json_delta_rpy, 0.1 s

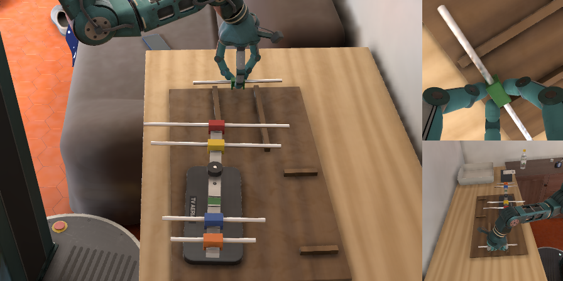R 452 219 57, 5 -18 -98, -71 -70 10, 18, tips 0 -15 151, 20 11 153, -13 7 151. Camera 596 -924 916, -13 72 -68, 98 20 2

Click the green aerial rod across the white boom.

{"arm": {"position": {"x": 1.8, "y": -14.5, "z": 15.9}, "rotation": {"roll": 0.2, "pitch": 0.3, "yaw": 0.0}, "grip": 0.02}}
